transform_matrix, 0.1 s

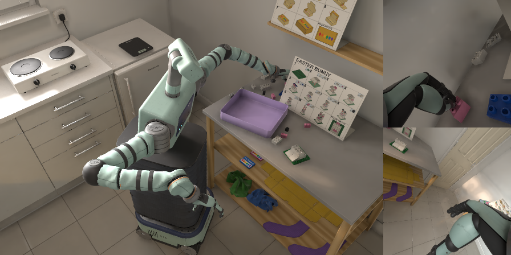R 378 -419 212, 0 0 -100, 99 17 0, 81, tips 13 -10 103, 18 89 104, 3 90 105. L 514 726 34, 34 23 -91, -76 -50 -41, 0, tips 12 -36 104, 18 -42 105, 4 -42 105. Base. Camera 611 -1044 1298, -29 66 -70, 93 36 -5
right matrix: -0.172 0.985 -0.002 0.378 0.985 0.172 0.000 -0.419 0.000 -0.002 -1.000 0.212; gripper: 0.081; thumb: 0.013 -0.010 0.103; index: 0.018 0.089 0.104; middle: 0.003 0.090 0.105
left matrix: 0.551 -0.761 0.342 0.514 -0.834 -0.503 0.225 0.726 0.001 -0.410 -0.912 0.034; gripper: 0.000; thumb: 0.012 -0.036 0.104; index: 0.018 -0.042 0.105; middle: 0.004 -0.042 0.105
base: 0.000 0.000 0.000

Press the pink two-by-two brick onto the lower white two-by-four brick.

right matrix: -0.172 0.985 -0.003 0.378 0.985 0.172 0.000 -0.419 0.001 -0.003 -1.000 0.213
left matrix: 0.549 -0.763 0.341 0.489 -0.836 -0.502 0.221 0.711 0.003 -0.406 -0.914 0.032; thumb: 0.013 -0.044 0.100; index: 0.017 -0.035 0.102; middle: 0.004 -0.038 0.103
